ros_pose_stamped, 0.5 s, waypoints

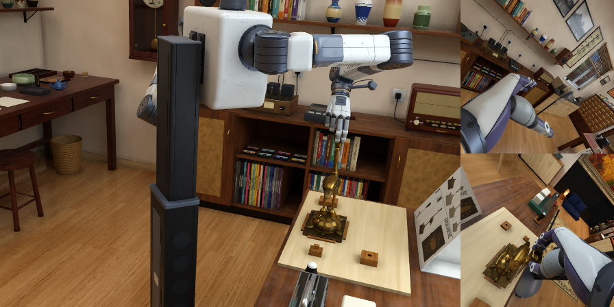R 423 -113 330, 0 0 -100, -59 -81 0, 23, tips 15 29 123, 24 66 125, 6 67 124, -10 40 63, -21 39 57. L 265 492 533, 79 -59 -14, -60 -80 -4, 96, tips 15 12 123, 21 -106 124, 4 -106 125, -13 -107 122, -28 -104 102. Base. Camera -566 -1277 782, 42 84 -34, 90 -43 6
right_pose: {position: {x: 0.4228, y: -0.1135, z: 0.3304}, orientation: {x: 0.950, y: -0.312, z: -0.002, w: 0.001}}
right_gripper: {position: 0.0228}
right_thumb: {thumb_x: 0.0150, thumb_y: 0.0288, thumb_z: 0.1234}
right_index: {index_x: 0.0236, index_y: 0.0661, index_z: 0.1247}
right_middle: {middle_x: 0.0059, middle_y: 0.0672, middle_z: 0.1245}
right_ring: {ring_x: -0.0096, ring_y: 0.0398, ring_z: 0.0634}
right_little: {little_x: -0.0215, little_y: 0.0392, little_z: 0.0570}
left_pose: {position: {x: 0.2648, y: 0.4919, z: 0.5326}, orientation: {x: 0.712, y: -0.252, z: 0.626, w: 0.194}}
left_gripper: {position: 0.0960}
left_thumb: {thumb_x: 0.0150, thumb_y: 0.0120, thumb_z: 0.1231}
left_index: {index_x: 0.0211, index_y: -0.1056, index_z: 0.1242}
left_middle: {middle_x: 0.0040, middle_y: -0.1062, middle_z: 0.1253}
left_ring: {ring_x: -0.0126, ring_y: -0.1069, ring_z: 0.1215}
left_little: {little_x: -0.0282, little_y: -0.1044, little_z: 0.1022}
base: {forward: 0.0000, left: 0.0000, turn_left: 0.000}

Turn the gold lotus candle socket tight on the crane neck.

right_pose: {position: {x: 0.4202, y: -0.1146, z: 0.3311}, orientation: {x: 0.878, y: -0.479, z: -0.002, w: 0.001}}
right_gripper: {position: 0.0071}
right_thumb: {thumb_x: 0.0171, thumb_y: 0.0523, thumb_z: 0.1155}
right_index: {index_x: 0.0223, index_y: 0.0536, index_z: 0.1209}
right_middle: {middle_x: 0.0061, middle_y: 0.0549, middle_z: 0.1197}
right_ring: {ring_x: -0.0096, ring_y: 0.0398, ring_z: 0.0581}
right_little: {little_x: -0.0209, little_y: 0.0394, little_z: 0.0540}
left_pose: {position: {x: 0.2645, y: 0.4920, z: 0.5326}, orientation: {x: 0.712, y: -0.252, z: 0.626, w: 0.194}}
